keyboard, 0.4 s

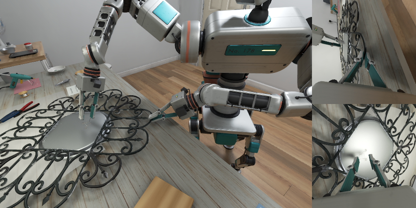R -334 413 534, -29 91 -30, -63 -42 -66, 37. L -41 450 534, -86 50 12, 49 87 -11, 7. Camera 479, -4 57 82, 100 6 0

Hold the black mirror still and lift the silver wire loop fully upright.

R> a2 r2 s3 x1 L> x6
